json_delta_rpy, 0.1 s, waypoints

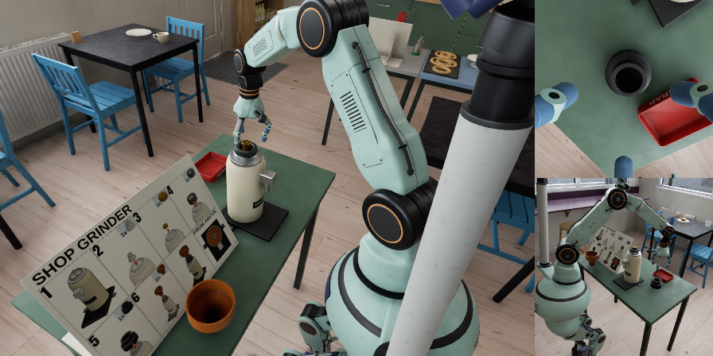R 465 -267 172, 0 0 -100, 90 43 0, 87, tips 0 -51 146, 44 25 147, -46 26 147. Base. Camera 35 508 742, 32 -70 -64, -89 -46 6

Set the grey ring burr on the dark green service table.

{"arm": {"position": {"x": -15.8, "y": 31.4, "z": 102.9}, "rotation": {"roll": -0.1, "pitch": 0.2, "yaw": -14.1}, "thumb": {"thumb_x": 0.0, "thumb_y": -0.4, "thumb_z": 0.0}, "index": {"index_x": 0.3, "index_y": 0.3, "index_z": 0.3}, "middle": {"middle_x": 0.9, "middle_y": -0.7, "middle_z": 0.0}}, "base": {"forward": -0.3, "left": 0.2, "turn_left": 0.0}}
